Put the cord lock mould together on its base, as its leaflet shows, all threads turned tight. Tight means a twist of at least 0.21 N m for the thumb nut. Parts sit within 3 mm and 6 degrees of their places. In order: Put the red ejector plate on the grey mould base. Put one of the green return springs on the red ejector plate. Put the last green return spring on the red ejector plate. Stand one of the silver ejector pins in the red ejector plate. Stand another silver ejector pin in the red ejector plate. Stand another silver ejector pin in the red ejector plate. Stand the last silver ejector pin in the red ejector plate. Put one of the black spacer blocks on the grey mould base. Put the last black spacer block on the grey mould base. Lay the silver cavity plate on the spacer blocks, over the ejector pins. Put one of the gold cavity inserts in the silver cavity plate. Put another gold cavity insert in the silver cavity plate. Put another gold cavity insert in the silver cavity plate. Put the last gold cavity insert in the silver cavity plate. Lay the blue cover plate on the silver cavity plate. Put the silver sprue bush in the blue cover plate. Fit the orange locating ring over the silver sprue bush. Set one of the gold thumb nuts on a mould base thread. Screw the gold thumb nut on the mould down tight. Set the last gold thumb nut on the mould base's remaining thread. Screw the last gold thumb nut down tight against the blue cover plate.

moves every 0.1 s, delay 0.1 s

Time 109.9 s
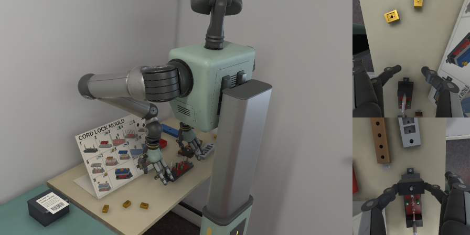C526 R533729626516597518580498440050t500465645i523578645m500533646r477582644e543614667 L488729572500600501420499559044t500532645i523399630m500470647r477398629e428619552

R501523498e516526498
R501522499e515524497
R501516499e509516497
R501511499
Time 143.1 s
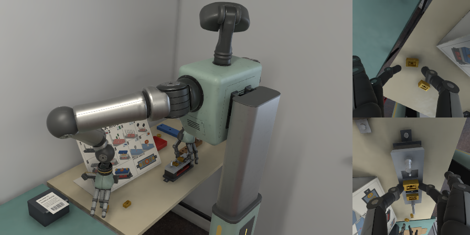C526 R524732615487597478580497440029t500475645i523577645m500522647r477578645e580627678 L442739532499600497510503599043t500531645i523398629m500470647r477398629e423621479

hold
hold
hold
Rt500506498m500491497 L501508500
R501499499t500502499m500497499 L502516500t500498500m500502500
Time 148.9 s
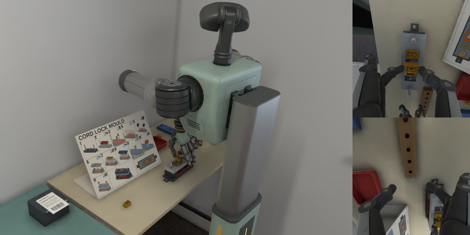C526 R526729653499600501580501440066t500457645i523601631m500541647r477602630e582617679 L520728610502600498420503560029t500525645i523416643m500478646r477422645e462622580

hold
hold
hold
hold
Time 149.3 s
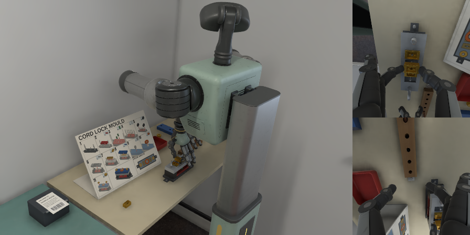C526 R527729653499600501580501440066t500457645i523601631m500541647r477602630e582617679 L520729610502600498420503560029t500525645i523416643m500478646r477422645e462623580

hold
hold
L500499497
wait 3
L500500499
L500501498500499499500
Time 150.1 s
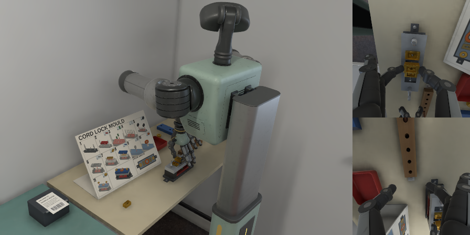C526 R527729653499600501580501440066t500457645i523601631m500541647r477602630e582617679 L520729609502600498420503560029t500525645i523416643m500478646r477422645e462623580

L500502498
L500502498
L500501498
L500501498
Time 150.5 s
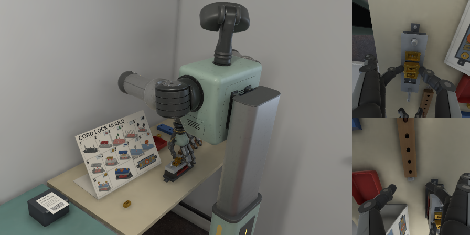C526 R526729653499600501580501440066t500457645i523601631m500541647r477602630e582617679 L520730609503600498419503559029t500525645i523416643m500478646r477422645e462624580

L500502499
L500502499
L500502499
L500499499
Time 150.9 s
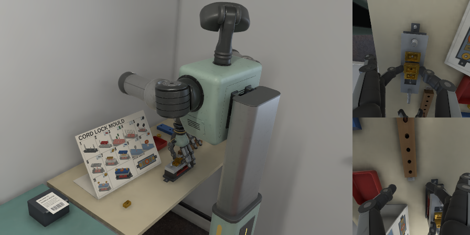C526 R527729653499600501580501440066t500457645i523601631m500541647r477602630e582617679 L520730609503600498419503559029t500525645i523416643m500478646r477422645e462624580

hold
hold
hold
hold
hold
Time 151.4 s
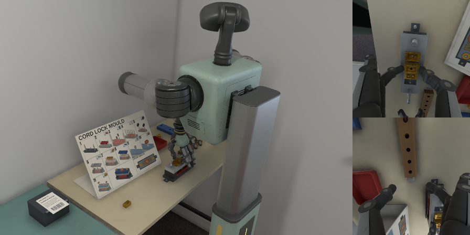C526 R527729653499600501580501440066t500457645i523601631m500541647r477602630e582617679 L520730609503600498419503559029t500525645i523416643m500478646r477422645e462624580

L500496498
L500494498
L500495499
L500497499
hold
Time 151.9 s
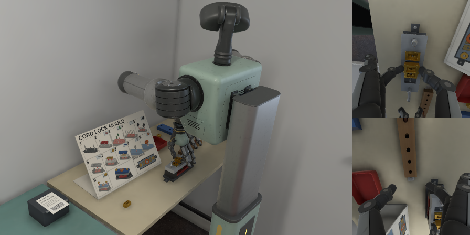C526 R527729653499600501580501440066t500457645i523601631m500541647r477602630e582617679 L520729609503600498419503559029t500525645i523416643m500478646r477422645e461623580

hold
hold
L501499499
L501499499501500501500
L501500499
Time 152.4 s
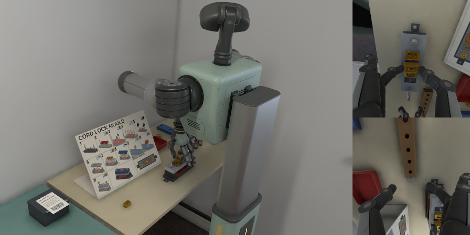C526 R526729653499600501580501440066t500457645i523601631m500541647r477602630e582617679 L520729609503600498419503559029t500525645i523416643m500478646r477422645e461623580

L500501499
L500501499
L500502499
L500502499
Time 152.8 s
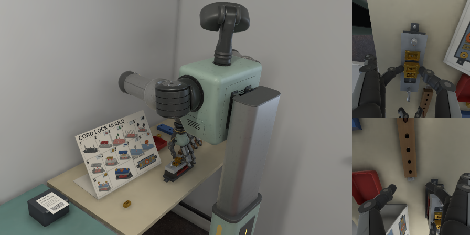C526 R527729653499600501580501440066t500457645i523601631m500541647r477602630e582617679 L520729609502600499419502559029t500525645i523416643m500478646r477422645e462623580

L500502499
L500502499
L500502499
L500503498
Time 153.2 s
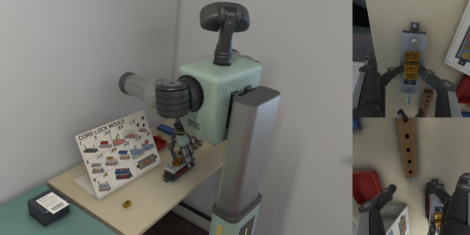C526 R527729653499600501580501440066t500457645i523601631m500541647r477602630e582617679 L520731610502600499419502559029t500525645i523416643m500478646r477422645e462624580

L500503498
hold
hold
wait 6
R498500505500496500500 L500499499t500496499i500497498m500506498
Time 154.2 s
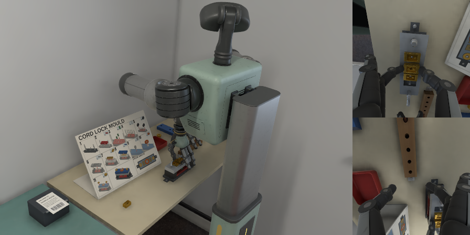C526 R527729653499600501580501440066t500457645i523601631m500541647r477602630e582617679 L520732609502600499419502559029t500524645i523416643m500478646r477422645e462625580

R496501513500490500500 L500498499t500501500i500499500m500501500
R493503524501482500500 Lm500499500
R490504535501475499500 Lt500501500
R487504541501471499500 Lt500501500m500499500
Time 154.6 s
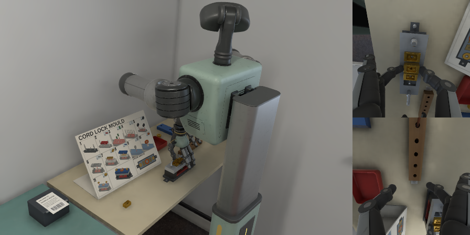C526 R525730659499600501588501453066t500457645i523601631m500541647r477602630e582617679 L520732609502600499419502559032t500526645i523417644m500476647r477422645e462625580

R487505543501469499500 Lm500498500r500498499
R488505544501468499500 Lt500505500i500496497m500495500r500494497
R486505545501467499500e485502498 L500498498i500489493r500487493
R487505545501468499500e484504497 L500493498r500486492
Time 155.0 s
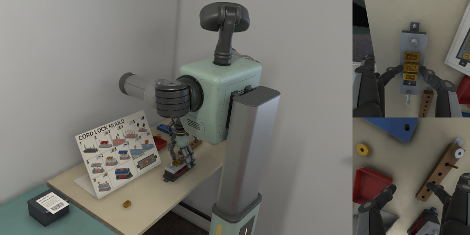C526 R519733681501600502600499503066t500457645i523601631m500541647r477602630e576615679 L520732609502600499419502559037t500528645i523415642m500473647r477418643e462625580

R487505544501468499500e478503496 L499486498t500501500i500489492m500499500r500487491
R487505544501468499500 L497482495500502500500t500502500i500492493m500498500r500488491
R487505544501468499500e473510493 L494482490500506500500i500493494r500491493
R488504542501469499500e471513492 L488490483500510500500i500494495
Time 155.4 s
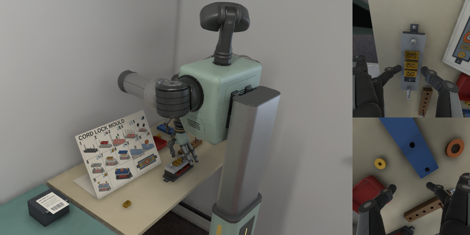C526 R514736701501600503587497549066t500457645i523601631m500541647r477602630e566617677 L519726608502600499421502561042t500531645i523402633m500471647r477402633e459620579

R490504537501472498500 L483500476500514500500r500497497
R491502527501479499500 L476506469500519500500
R494500517501486500500 L471508462500523500500
R498499507 L470508459500525500500
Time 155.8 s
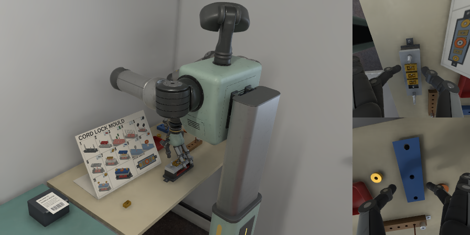C526 R511738715502600504565496576066t500457645i523601631m500541647r477602630e557621674 L512726600501600499435502576044t500532645i523397629m500470647r477399630e452618574

R500499501501498500500 L470508459500526500500
L470509460500525500500r500500501e475492474
L470509460500525500500
L470508460500525500500r500500501e475501465
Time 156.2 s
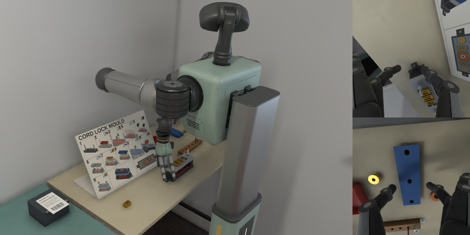C526 R510738718502600505560495580066t500457645i523601631m500541647r477602630e555621674 L498730583501600498468502595044t500532645i523397629m500470647r477398629e441616564

L470509459500525500500e470514451
R500498498 L469509458500526500500e469523437
L469509459500525500500r500499499e475523432
L470509459500525500500e481521427
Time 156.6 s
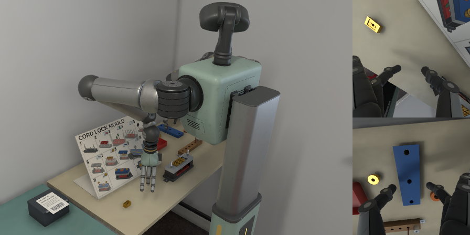C526 R510739718502600505560495580066t500457645i523601631m500541647r477602630e555621674 L484734566500600498505502600044t500532645i523397629m500470647r477399631e428620544

L471509460500525501500e487515429
L472508462500524501500r500498498e493510431
L475507467500522500500e498502443
L483505476499515500500e500499463
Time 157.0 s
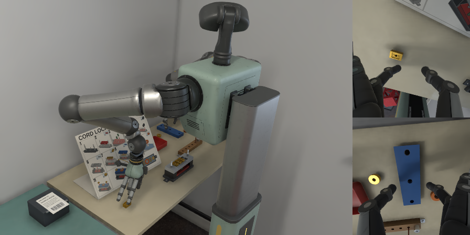C526 R510738718502600505560495579066t500457645i523601631m500541647r477602630e555621674 L468738547499600498545502589044t500532645i523397629m500470647r477399631e420627506

L490502487500509501500e501501477
L496501494500505500500e502503487
L498501496e502503491
L499500498500501500500e501502496
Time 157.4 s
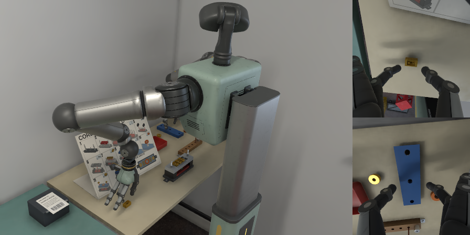C526 R510738718502600505560495579066t500457645i523601631m500541647r477602630e555621674 L464739542498600498556503583044t500532645i523397629m500470647r477399631e421628499

hold
L501499499
hold
hold
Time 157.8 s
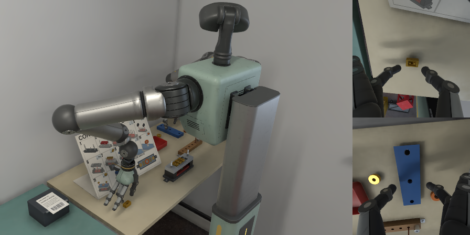C526 R510738718502600505560495579066t500457645i523601631m500541647r477602630e555621674 L464739542498600498557503582044t500532645i523397629m500470647r477399631e421628498

hold
hold
R501499498 L501500500
R502499498
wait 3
L501508499
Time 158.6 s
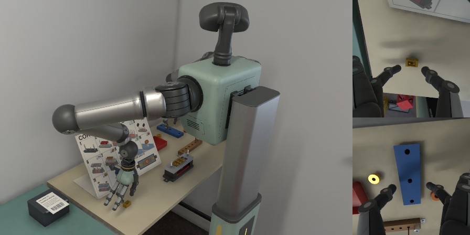C526 R510738717502600505560495580066t500457645i523601631m500541647r477602630e555621674 L464740542498600498557503582044t500532645i523397629m500470647r477399631e421628498

L501516499500500501500t500498500m500502500r500498498
L501517499t500495500m500505500
L501513500m500505500
L501507500t500495500m500505500
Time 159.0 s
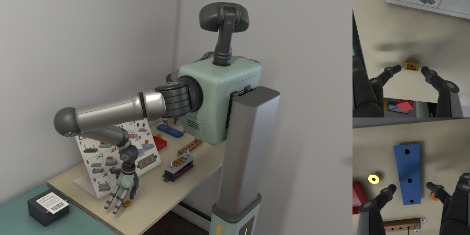C526 R510738717502600505560495579066t500457645i523601631m500541647r477602630e555621674 L464745542497600497557504582041t500530645i523397629m500471647r477400631e421632499

L501502499t500495500m500505500
Lt500495500m500505500
Lt500498499m500503499
Lt500496499i500502501m500507498r500499499
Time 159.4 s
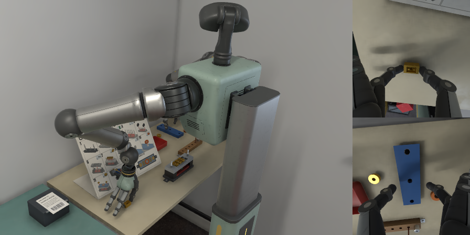C526 R510738717502600505560495580066t500457645i523601631m500541647r477602630e555621674 L464747542497600498557503582031t500525645i523398630m500477647r477400632e422633500

Lt500493498i500506505m500512496r500503502
L500498499i500506505r500506505
L501491500t500492498i500506505r500507505
L502484502500499500500i500506505r500505503
L507481508500495500500i500507505r500504503
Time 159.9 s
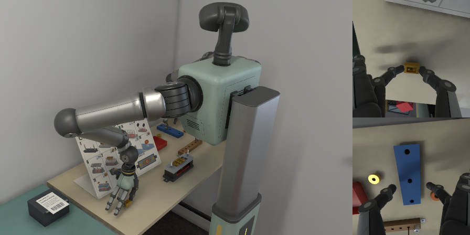C526 R510738717502600505560495579066t500457645i523601631m500541647r477602630e555621674 L464744542498600498556503583029t500525645i523405635m500478646r477409638e421631500

L513482516500491500500i500507505m500511497r500506504
L521482526500486500500
L527483535500481500500i500505503r500503502
L532484540500478500500e507505560
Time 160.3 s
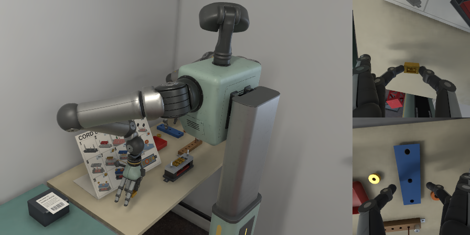C526 R510738717502600505560495579066t500457645i523601631m500541647r477602630e555621674 L473736553498600498538503592029t500525645i523412640m500478646r477414642e422632514

R501499499 L533484542500476500500i500503502r500501500e511501563
L534483542500476500500i500503502r500501500e515490567
L534483541500476500500e519479569
L533483541500476500500i500501500r500503502e524475565
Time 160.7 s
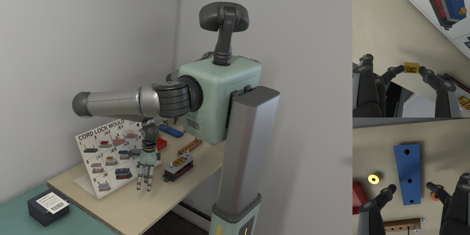C526 R510738717502600505560495580066t500457645i523601631m500541647r477602630e555621674 L488729571499600498503502600029t500525645i523415643m500478646r477415642e429628543

L533483541500476500500r500505502e526479555
L533482542501476500500e529479549
L532483541501476500500i500503501r500502501e530483542
L533482541500476500500i500504502r500503501e531487537
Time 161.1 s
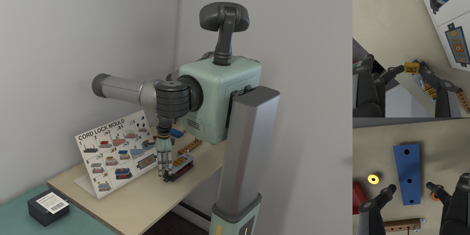C526 R510739718502600505560495580066t500457645i523601631m500541647r477602630e555621674 L501723587500600498472502596029t500525645i523416642m500478646r477420644e439621561

L533482541500476499500e534484535
L533483541500476499500i500504502e535485532
L532484540500477500500
L529485537500479500500
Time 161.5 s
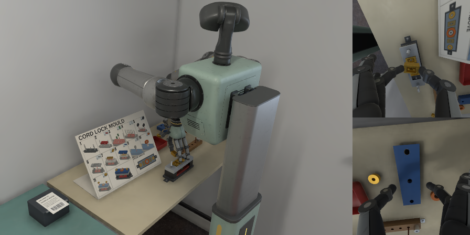C526 R510739717502600505560495580066t500457645i523601631m500541647r477602630e555621674 L516716605501600497440503580029t500525645i523420645m500478646r477422645e454615576

L526489533501481500500
L520503525501485500500
L514518516500490499500
L508527508501495499500
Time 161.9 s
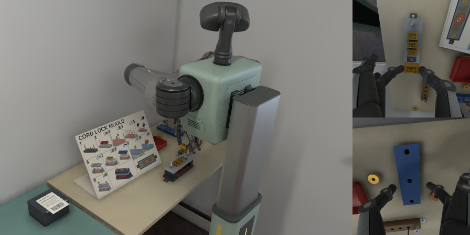C526 R510739717502600505560495580066t500457645i523601631m500541647r477602630e555621674 L527716619502600497420503560029t500525645i523422645m500478646r477422645e469618584

L502529501
L500523498501500500500e506519500
L500516498e504515499
L500510498
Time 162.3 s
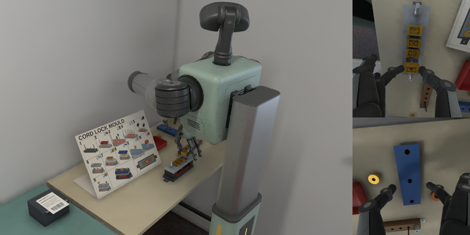C526 R510739717502600505560495580066t500457645i523601631m500541647r477602630e555621674 L528727620502600498419503559029t500525645i523422645m500478646r477422645e471625584

L500506498
hold
hold
hold
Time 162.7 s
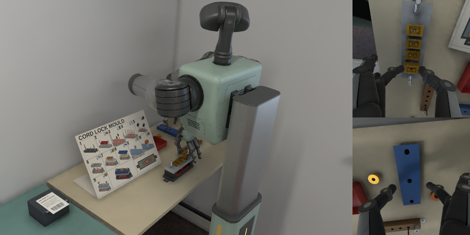C526 R510739717502600505560495580066t500457645i523601631m500541647r477602630e555621674 L528729620503600498420503559029t500525645i523422645m500478646r477422645e471627584

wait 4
L499499498
hold
L500499498
hold
hold
hold
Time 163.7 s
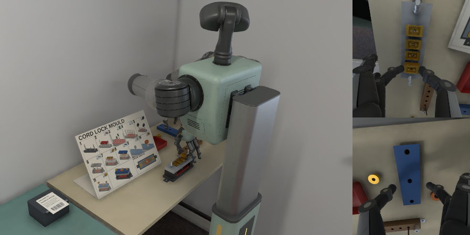C526 R510739717502600505560495580066t500457645i523601631m500541647r477602630e555621674 L528729620503600498420503559029t500525645i523422645m500478646r477422645e471627584

L500500498499500500500
L500501498
L500502499
L500502499
L500502498
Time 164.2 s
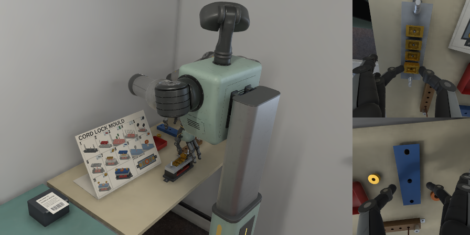C526 R510739717502600505560495580066t500457645i523601631m500541647r477602630e555621674 L528730620503600497420504559029t500525645i523422645m500478646r477422645e472627584

L500502498500501500500
L500501498
L500501498
L500503498
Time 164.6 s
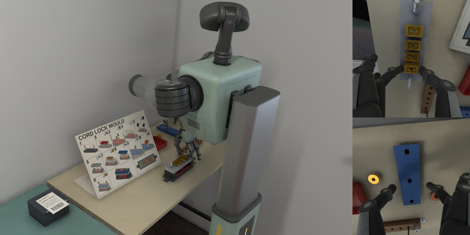C526 R510739717502600505560495580066t500457645i523601631m500541647r477602630e555621674 L528730620503600497420504560029t500525645i523422645m500478646r477422645e472628584

L500503499
L500503499
hold
L500499498
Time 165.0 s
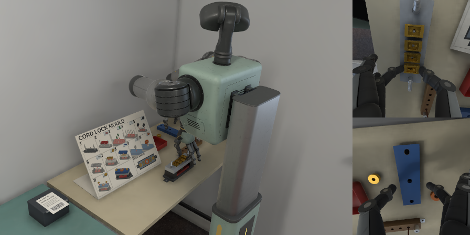C526 R510739717502600505560495580066t500457645i523601631m500541647r477602630e555621674 L528732620502600497420504560029t500525645i523422645m500478646r477422645e472628584

hold
hold
hold
hold
hold
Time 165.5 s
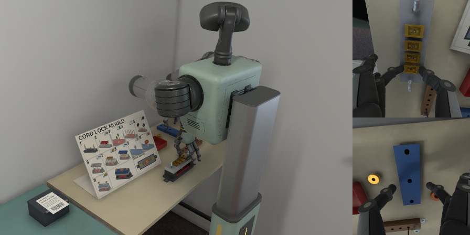C526 R510739717502600505560495580066t500457645i523601631m500541647r477602630e555621674 L528732620502600497420504560029t500525645i523422645m500478646r477422645e472628584

R500503498499500501500 L500498499t500494498m500509497
R500508498498500501500 Lt500498499m500503499
R500514498498500501500 Lt500501500m500499500
R500516498499500501500t500502500i500502498m500498500
R500513498t500505500m500495500 Lt500501500
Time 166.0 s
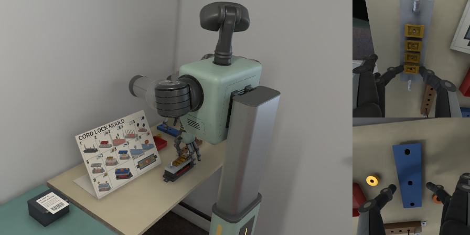C526 R510744717501600502561498580066t500457645i523601631m500541647r477602630e553626672 L528732620502600497420504560032t500526645i523422645m500476647r477422645e472628584

R501508498t500509500m500491500 Lt500501500m500499500
R501503498t500503500m500498500 Lt500503500i500497499m500497500r500497499
Rt500508499i500501499m500489498r500499500 L500498498t500505500i500487493m500495500r500487493
Rt500517496i500498501m500475493r500497503 L500494498t500504500i500486492r500486492
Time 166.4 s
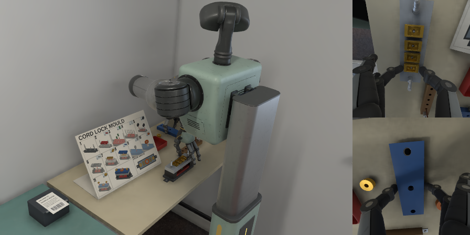C526 R510747717500600502561498580055t500462645i523600631m500535647r477602630e552629671 L527732620502600497420504560035t500527645i523420645m500475647r477421644e472628584

Rt500526493i500496504m500462486r500494505 L499490497i500487492r500486492
Rt500527492i500494505m500462485r500494505 L494491490i500489492r500488492
R500498498t500529491i500495504m500461484r500493505 L487495481i500490492r500490492
Ri500495504r500494504 L477498469i500492493
